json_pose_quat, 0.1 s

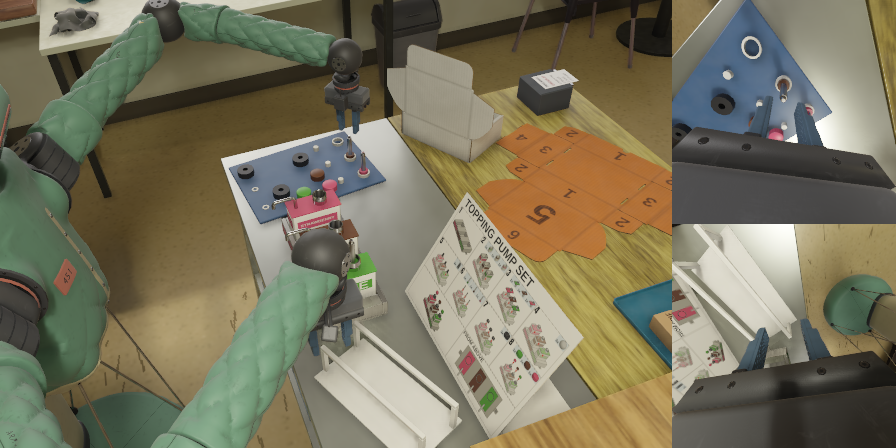R 640 -299 201, 0 0 -100, -99 -17 0, 46. L 802 467 113, 0 0 -100, 79 -61 0, 32. Camera 597 -959 1082, 8 73 -68, 99 -16 -6
{"right": {"position": [0.640, -0.299, 0.201], "rotation": [0.000, 0.764, -0.645, 0.001], "gripper": 0.046}, "left": {"position": [0.802, 0.467, 0.113], "rotation": [0.002, 0.898, 0.441, 0.000], "gripper": 0.032}}

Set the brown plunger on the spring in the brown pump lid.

{"left": {"position": [0.802, 0.467, 0.109]}}
